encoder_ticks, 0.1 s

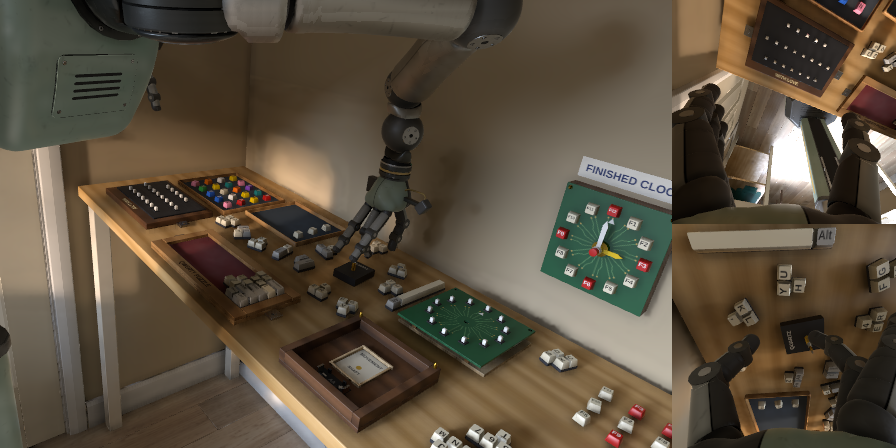R joints 97 42 -124 90 -61 7 -25, 543 -301 895, -3 1 -100, -95 30 3, 54, tips 0 -37 145, 23 102 129, 0 35 146, -23 101 131. L joints -37 137 27 117 -55 23 -120, 477 320 1082, 0 0 -100, 0 -100 0, 126, tips 0 76 145, 23 -74 147, 0 -74 147, -23 -74 147. Torso joints 812. Base. Camera -318 -627 1317, 82 41 -39, 49 -86 12
3149,2525,637,3070,1349,2124,1762,54,0,-37,145,23,102,129,0,35,146,-23,101,131,1629,3612,2356,3377,1420,2313,688,126,0,76,145,23,-74,147,0,-74,147,-23,-74,147,812,0,0,2048

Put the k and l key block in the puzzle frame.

3138,2481,614,2955,1361,2170,1563,54,0,-37,145,23,102,130,0,35,147,-23,103,129,1635,3612,2356,3377,1416,2318,687,126,0,76,145,23,-74,147,0,-74,147,-23,-74,147,808,0,0,2048
